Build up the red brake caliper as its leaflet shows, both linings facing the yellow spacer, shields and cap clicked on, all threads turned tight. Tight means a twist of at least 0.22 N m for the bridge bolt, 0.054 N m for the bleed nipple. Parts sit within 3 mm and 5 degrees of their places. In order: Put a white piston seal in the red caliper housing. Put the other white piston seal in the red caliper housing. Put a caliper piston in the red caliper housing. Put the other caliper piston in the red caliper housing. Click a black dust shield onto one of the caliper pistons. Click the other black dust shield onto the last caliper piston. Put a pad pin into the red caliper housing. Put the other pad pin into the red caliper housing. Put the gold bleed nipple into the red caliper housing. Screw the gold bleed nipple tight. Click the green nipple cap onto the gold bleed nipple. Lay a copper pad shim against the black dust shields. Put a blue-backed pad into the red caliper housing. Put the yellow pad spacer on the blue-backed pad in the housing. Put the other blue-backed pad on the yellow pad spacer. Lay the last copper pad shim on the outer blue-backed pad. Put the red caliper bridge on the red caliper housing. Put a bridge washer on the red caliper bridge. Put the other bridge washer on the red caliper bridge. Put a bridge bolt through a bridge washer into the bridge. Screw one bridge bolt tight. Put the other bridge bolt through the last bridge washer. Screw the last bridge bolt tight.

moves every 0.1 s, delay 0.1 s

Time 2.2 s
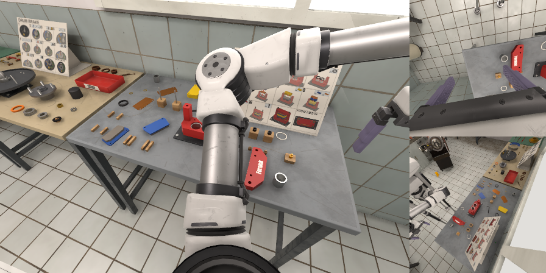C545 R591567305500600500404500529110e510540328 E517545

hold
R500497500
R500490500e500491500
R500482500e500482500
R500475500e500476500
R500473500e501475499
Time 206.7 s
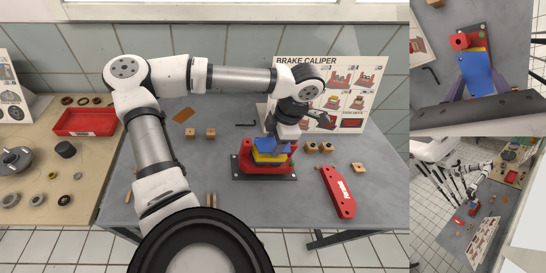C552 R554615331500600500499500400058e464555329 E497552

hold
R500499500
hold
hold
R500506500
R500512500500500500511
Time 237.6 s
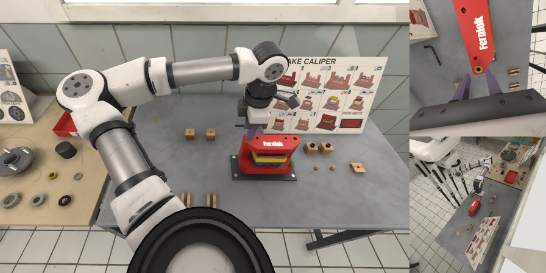C552 R533606338500600500500500400034e446557319 E497552

R451511529
R444519533e469521474
R443522534e474522476
R443523534
R443523534
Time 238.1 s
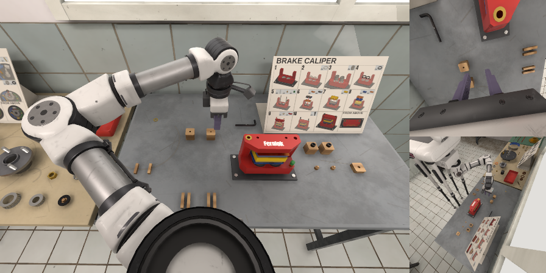C552 R508612353501600500500500400034e433564307 E497552

R443523534
R443523534
R443523535
R443522535501500501500
R443522534
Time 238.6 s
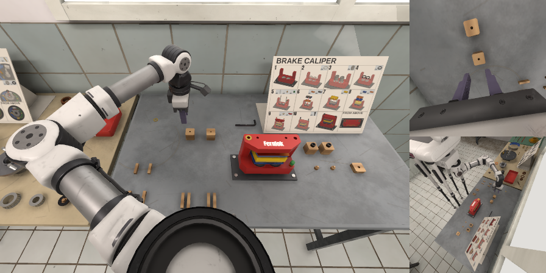C552 R479624371501600499500499400034e425571299 E497552

R443522534
R443523535
R446524533
R456526527
R469524520
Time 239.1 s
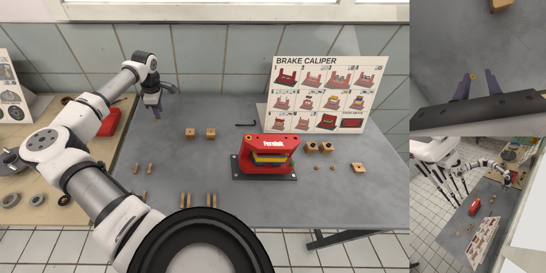C552 R450636387501600500500500400034e426576300 E497552

R484516511
hold
hold
hold
hold
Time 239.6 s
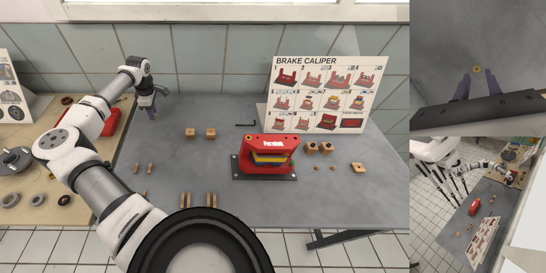C552 R444641391500600500500500400034e428579303 E497552

hold
hold
R501499501
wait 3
R501510500
R501520501500501501500
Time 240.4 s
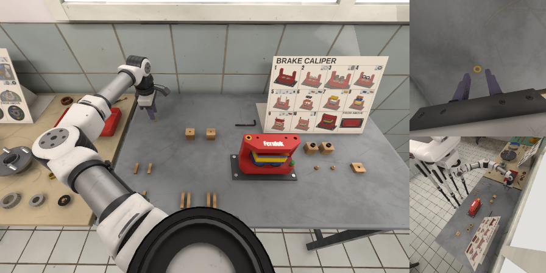C552 R444641391500600500500500400034e428579303 E497552

R501524501
R501519501500500500500
R500510500
hold
R500504501500500500479
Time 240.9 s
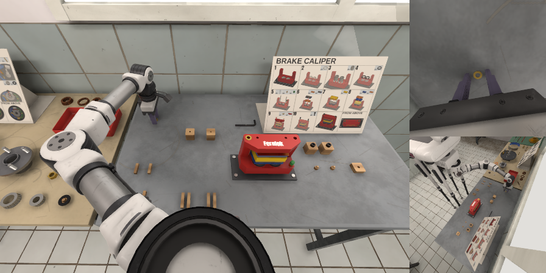C552 R445649392500600500499500400034e429583304 E497552

hold
hold
hold
hold
hold
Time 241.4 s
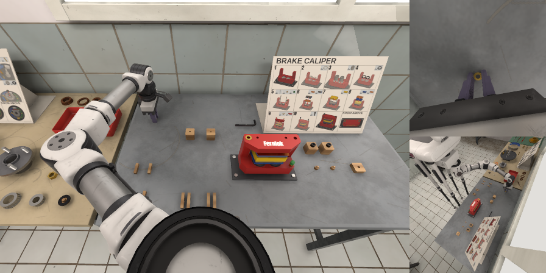C552 R445649392500600500499500400018e429583304 E497552

hold
hold
R500499500
R500492500
R500479500
R503468499e498487499
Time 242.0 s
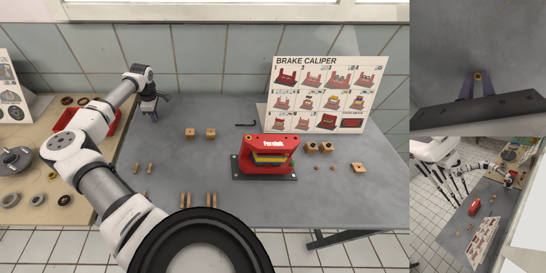C552 R445648392500600500499500400018e429582303 E497552

R513464494e497485498
R526465489e497484498
R542467482e497485497
R554471477
R560475474
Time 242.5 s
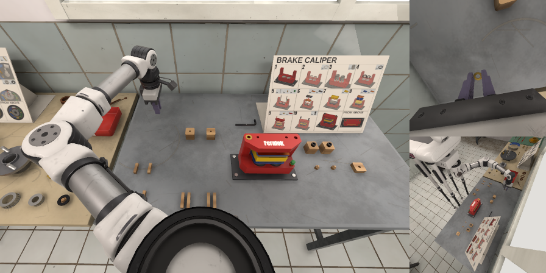C552 R454630388499600501499501400018e427574302 E497552

R561477474
R562477474
R563479473
R563480473
R563482473
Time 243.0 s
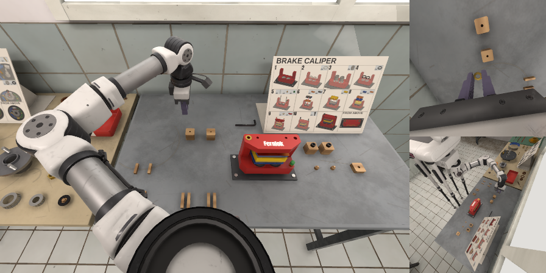C552 R485619374499600501499501400018e429568304 E497552

R564483473499500499500
R564485473
R564487473e529492526
R564489472e533493527
R564492472e538493528
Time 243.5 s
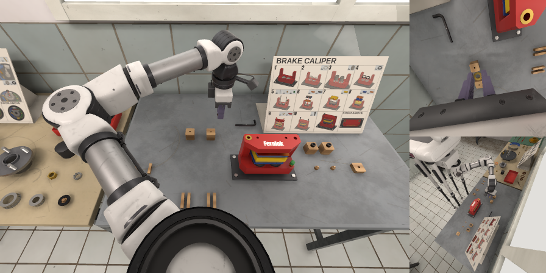C552 R517610361500600500499500400018e440562315 E497552

R564493472
R564494473
R565495472
R565497472
R562499473
